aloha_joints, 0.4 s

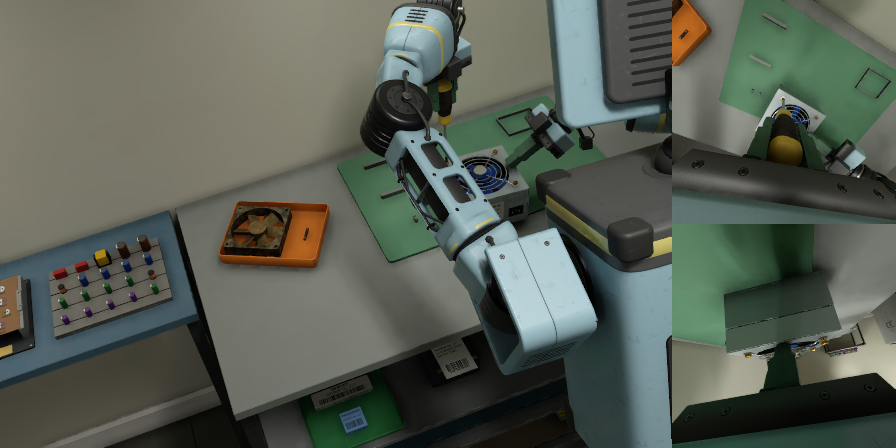R joints 86 25 -70 81 103 -53 -49, 554 22 113, 2 81 -59, -100 2 0, 0. L joints 133 17 -109 59 -66 89 54, 617 150 270, 0 -1 -100, 27 -96 1, 31. Torso joints 443. Base. Camera -572 575 1235, 69 -10 -71, -26 -96 -13
[2.327, 0.294, -1.910, 1.028, -1.149, 1.562, 0.948, 0.28, 1.494, 0.438, -1.218, 1.420, 1.793, -0.931, -0.860, 0.00, 0.443, 0.000, 0.000, 0.000]

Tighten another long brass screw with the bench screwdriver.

[2.396, 0.285, -2.026, 1.047, -1.048, 1.513, 1.891, 0.00, 1.502, 0.436, -1.226, 1.418, 1.784, -0.938, -0.850, 0.00, 0.440, 0.000, 0.000, 0.000]
